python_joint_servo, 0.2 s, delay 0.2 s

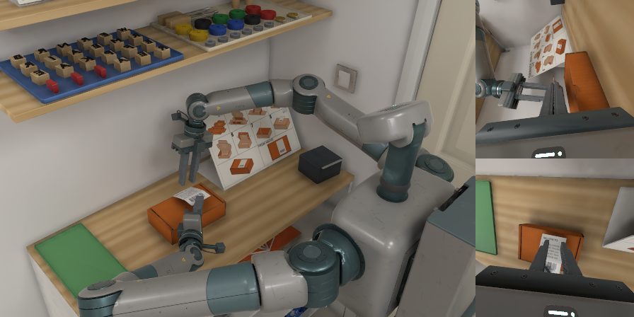R joints 104 4 -105 65 -65 72 -121, 701 86 124, 1 21 -98, -3 -98 -21, 30. L joints 81 57 -117 125 -60 -36 43, 609 109 102, 68 -73 -2, -4 0 -100, 0. Torso joints 580. Base. Camera -282 811 1055, 59 -57 -57, -69 -73 2
right.servo_j([1.809, 0.073, -1.836, 1.136, -1.141, 1.265, -2.118])
right.gripper.move(0.030)
left.servo_j([1.418, 0.988, -2.038, 2.190, -1.054, -0.625, 0.748])
left.gripper.move(0.000)
torso.move(0.580)
base.move(0.000, 0.000, 0.000)

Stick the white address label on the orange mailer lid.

right.servo_j([1.784, -0.071, -1.913, 1.001, -1.180, 1.365, -2.108])
left.servo_j([1.439, 0.981, -2.060, 2.195, -0.942, -0.582, 0.741])
